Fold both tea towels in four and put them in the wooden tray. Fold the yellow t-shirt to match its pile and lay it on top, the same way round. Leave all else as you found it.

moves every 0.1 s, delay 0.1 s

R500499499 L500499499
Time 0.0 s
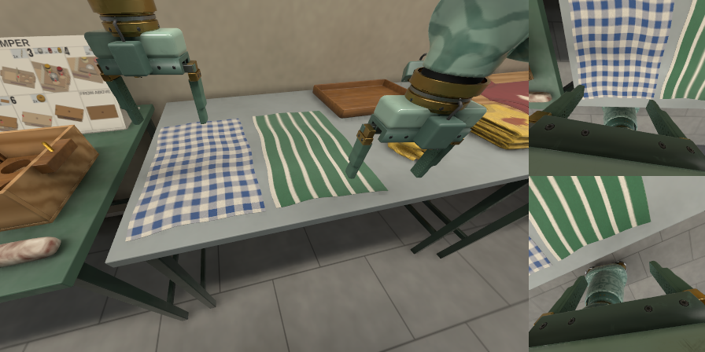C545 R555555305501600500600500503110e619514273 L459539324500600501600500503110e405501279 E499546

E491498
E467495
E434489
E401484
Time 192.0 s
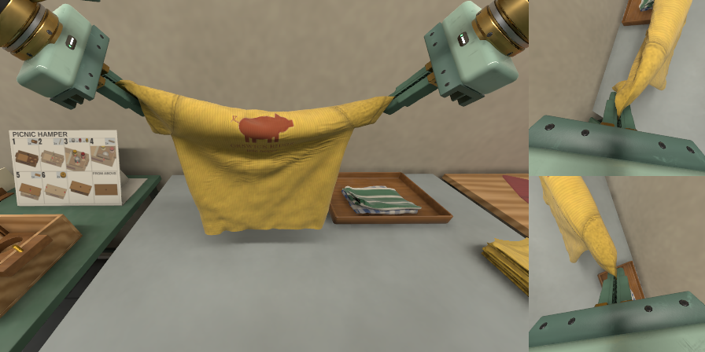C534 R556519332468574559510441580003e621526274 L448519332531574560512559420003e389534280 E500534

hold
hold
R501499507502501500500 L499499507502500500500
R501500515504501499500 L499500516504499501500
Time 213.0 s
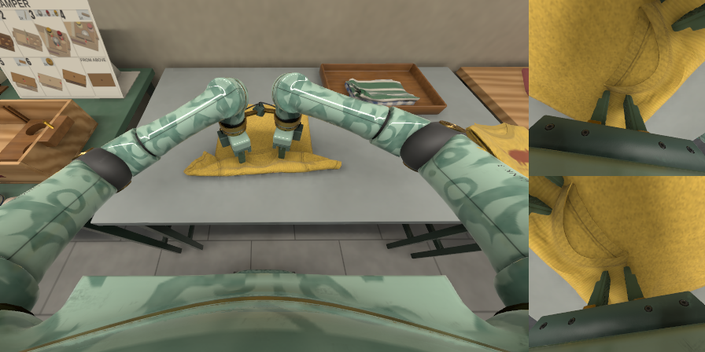C560 R516615337500600500526500597025e579562301 L482614334500600500541500409026e423573294 E500560

hold
R500502500500500500500
hold
hold
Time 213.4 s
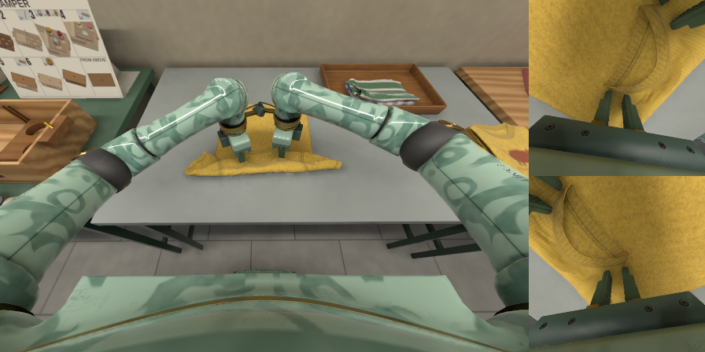C560 R516615337500600500526500596019e578562301 L482614334500600501541500409020e423573294 E500560

R500502499500500500493 L500501500499500500493
hold
R501502500
hold
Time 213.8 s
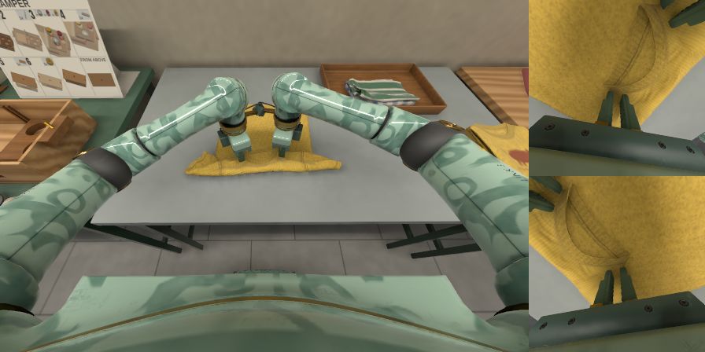C560 R516615337500600500526500597013e579562301 L482614334500600500541500409013e423573294 E500560

R501502500500500500495 L500501500501500500495
hold
hold
hold
R501502500500500500495 L500501499499500500495
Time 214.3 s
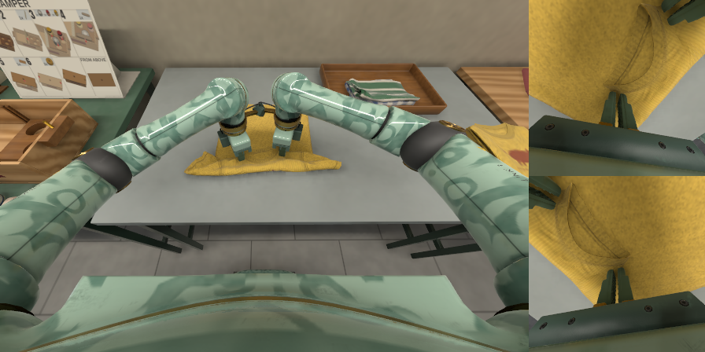C560 R516615337500600500526500597006e579562301 L482614334500600501541500409007e423573294 E500560

hold
hold
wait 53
R501498499 L500498499
R501495497500499499500 L500494498500501500500
